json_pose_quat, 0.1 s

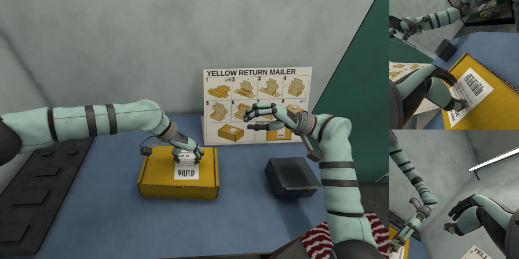R 518 -146 1049, 18 86 -47, 10 46 88, 16, tips 12 25 105, 18 53 105, 3 54 106. L 507 25 896, 2 1 -100, 1 100 1, 44, tips 12 -11 104, 17 -67 105, 4 -68 106. Base. Head 0 35. Camera 153 0 1363, 73 0 -68, 0 -100 0
{"right": {"position": [0.518, -0.146, 1.049], "rotation": [0.052, 0.089, 0.853, 0.512], "gripper": 0.016, "thumb": [0.012, 0.025, 0.105], "index": [0.018, 0.053, 0.105], "middle": [0.003, 0.054, 0.106]}, "left": {"position": [0.507, 0.025, 0.896], "rotation": [0.012, 0.003, 1.000, 0.004], "gripper": 0.044, "thumb": [0.012, -0.011, 0.104], "index": [0.017, -0.067, 0.105], "middle": [0.004, -0.068, 0.106]}, "base": [0.000, 0.000, 0.000], "head": [0.002, 0.612]}

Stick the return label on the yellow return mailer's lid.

{"right": {"position": [0.519, -0.146, 1.048], "rotation": [0.050, 0.089, 0.853, 0.512], "thumb": [0.013, 0.024, 0.105]}, "left": {"position": [0.506, 0.025, 0.885], "rotation": [0.008, 0.004, 1.000, 0.004], "thumb": [0.013, -0.011, 0.104], "index": [0.018, -0.067, 0.105]}}
